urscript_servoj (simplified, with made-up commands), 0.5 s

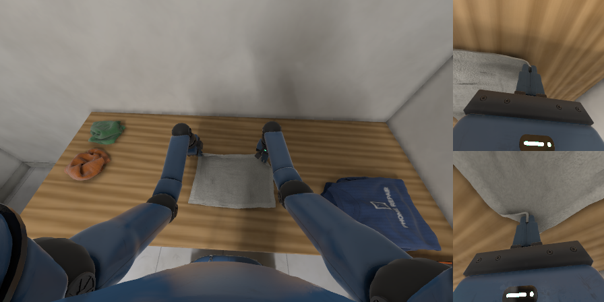R joints -6 36 51 -2 -87 30, 634 -169 827, -1 -3 -100, 42 91 -3, 4. L joints 0 26 70 10 -84 -90, 636 173 849, 20 -18 -96, 98 2 20, 4. Torso joints 714. Base. Head 3 54. Camera 103 4 1629, 58 3 -81, 5 -100 0
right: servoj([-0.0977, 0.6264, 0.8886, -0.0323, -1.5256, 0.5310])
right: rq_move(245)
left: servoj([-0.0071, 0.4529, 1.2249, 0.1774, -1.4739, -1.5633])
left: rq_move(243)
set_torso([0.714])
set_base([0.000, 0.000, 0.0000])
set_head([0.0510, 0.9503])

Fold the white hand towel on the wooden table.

right: servoj([-0.0702, 0.5876, 1.0382, 0.0054, -1.5841, 0.1655])
right: rq_move(241)
left: servoj([-0.0074, 0.4473, 1.2676, 0.1767, -1.5128, -1.5562])
left: rq_move(248)
set_base([0.000, 0.000, 0.0001])
set_head([0.0495, 0.9500])
